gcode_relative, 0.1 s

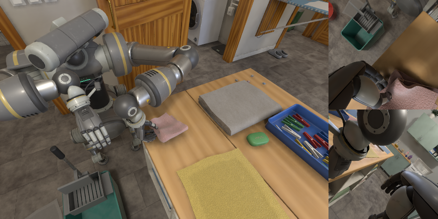R 635 10 111, 20 4 -98, 96 20 20, 54, tips 13 6 104, 17 73 106, 3 73 105, -11 73 102, -23 75 92. L 629 193 31, 5 81 -58, 3 58 81, 10, tips 13 -30 104, 17 -51 105, 4 -54 104, -10 -50 102, -23 -51 92. Camera 982 64 563, -60 30 -74, 44 90 0

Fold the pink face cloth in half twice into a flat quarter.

T1 G91 G1 X0.0 Y-0.2 Z0.0 A0.0 B0.0 C0.0 S54.4
T2 G91 G1 X-0.1 Y6.2 Z11.8 A-1.5 B-0.6 C-1.2 S0.0
T2 M100 (index) 0.2 1.4 0.1
T2 M100 (middle) 0.0 0.9 0.6
T2 M100 (little) 0.0 1.3 0.0
